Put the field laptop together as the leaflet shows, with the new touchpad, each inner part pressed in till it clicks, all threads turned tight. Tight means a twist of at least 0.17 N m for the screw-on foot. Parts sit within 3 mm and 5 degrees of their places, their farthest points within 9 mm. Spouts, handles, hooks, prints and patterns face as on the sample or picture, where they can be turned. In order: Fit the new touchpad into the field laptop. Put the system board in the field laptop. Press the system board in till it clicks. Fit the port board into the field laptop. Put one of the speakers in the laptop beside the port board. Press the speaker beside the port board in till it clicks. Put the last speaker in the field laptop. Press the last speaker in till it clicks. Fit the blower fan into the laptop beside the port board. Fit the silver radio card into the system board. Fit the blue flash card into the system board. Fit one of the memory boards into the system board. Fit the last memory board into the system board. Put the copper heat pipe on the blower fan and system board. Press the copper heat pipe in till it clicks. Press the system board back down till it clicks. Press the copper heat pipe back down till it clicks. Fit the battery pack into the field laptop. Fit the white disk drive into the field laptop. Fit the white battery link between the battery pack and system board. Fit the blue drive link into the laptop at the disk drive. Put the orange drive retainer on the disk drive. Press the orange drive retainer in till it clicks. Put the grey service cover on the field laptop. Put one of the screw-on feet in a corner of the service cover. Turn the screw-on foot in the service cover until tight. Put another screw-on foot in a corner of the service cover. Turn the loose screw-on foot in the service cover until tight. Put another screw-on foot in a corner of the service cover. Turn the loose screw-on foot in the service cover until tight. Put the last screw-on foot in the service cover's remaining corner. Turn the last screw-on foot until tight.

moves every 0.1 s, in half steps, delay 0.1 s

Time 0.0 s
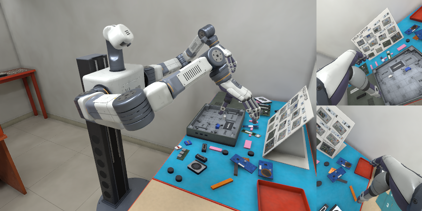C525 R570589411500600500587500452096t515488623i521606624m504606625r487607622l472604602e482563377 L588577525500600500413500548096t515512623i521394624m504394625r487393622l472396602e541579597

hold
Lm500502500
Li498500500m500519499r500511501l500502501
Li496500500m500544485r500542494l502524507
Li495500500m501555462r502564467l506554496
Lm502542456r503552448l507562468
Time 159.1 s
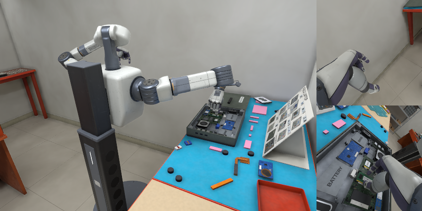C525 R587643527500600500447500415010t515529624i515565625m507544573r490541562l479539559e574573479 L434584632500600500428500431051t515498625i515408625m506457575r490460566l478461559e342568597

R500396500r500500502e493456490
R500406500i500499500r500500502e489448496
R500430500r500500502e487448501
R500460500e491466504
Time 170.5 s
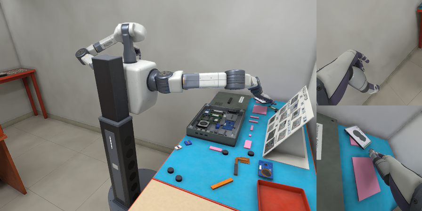C525 R665653553500600500592500539026t555603575i526640601m504649606r483645597l460623585e591580484 L452584664500600500428500431051t515498625i515408625m506457575r490460566l478461559e360568629

R499482483m500503497
hold
hold
hold
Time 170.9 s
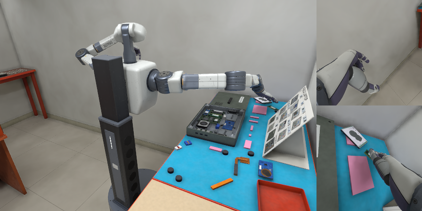C525 R664649550500600500592500539028t555603575i526640601m504653602r483645597l460623585e590579479 L452584664500600500428500431051t515498625i515408625m506457575r490460566l478461559e360568629

hold
hold
R501500497
hold
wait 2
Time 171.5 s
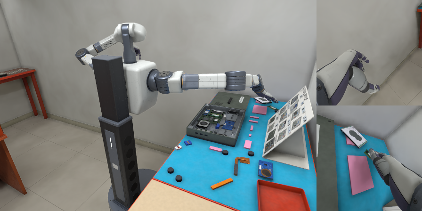C525 R664649550500600500592500539029t555603575i526641601m504653602r483645597l460623585e590579479 L452584664500600500428500431051t515498625i515408625m506457575r490460566l478461559e360568629

hold
Rt511493504i498498502m500493507r500498502
Rt523468520i494487512m499455524r501475518l501492507
Rt514438538i491474519m500408509r504430520l506457519
Rt480414545i491471518m502403470r507403486l515424501
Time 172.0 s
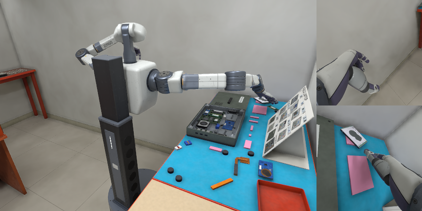C525 R664649550500600500592500539027t572587585i522632609m504626621r483631609l461618590e590579479 L452584664500600500428500431051t515498625i515408625m506457575r490460566l478461559e360568629

Rt442413530i495478511m502438449r506423452l517428469
Rt449442513r504465451l506458460
Rt466470499l505490472
Rt488489497r500500492l504501490
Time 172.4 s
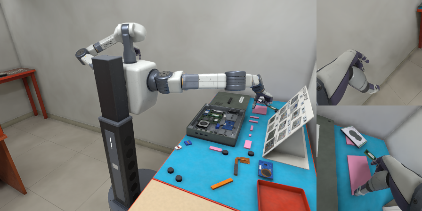C525 R664649550500600500592500539065t524495625i516606623m506544576r490540571l476538566e590579479 L452584664500600500428500431051t515498625i515408625m506457575r490460566l478461559e360568629

Rt494496498l502501495
Rt497498499
hold
hold
hold
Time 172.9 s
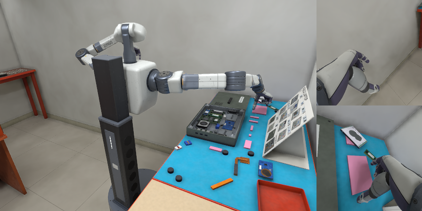C525 R664649550500600500592500539073t515487623i516606623m506544575r490540566l479539559e590579479 L452584664500600500428500431051t515498625i515408625m506457575r490460566l478461559e360568629

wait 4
R498496501t500503501i500498501
R486480502500496500500t500518502i500481502
R469458505500492500500i500482502
R443432510500484500500t500514500
R424414516500480500500t500511500i500490500
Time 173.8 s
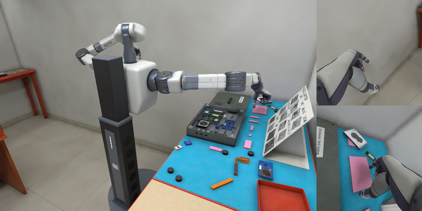C525 R659642551500600500590500543046t516505625i516588626m506544575r490540566l479539559e588579474 L452584664500600500428500431051t515498625i515408625m506457575r490460566l478461559e360568629

R411406517500476500500t499513500i499489500
R408408519500474500500t499514500i499489500
R406410519501474502500t500511500i500488500
R403410518499474503500t500509500i500487500
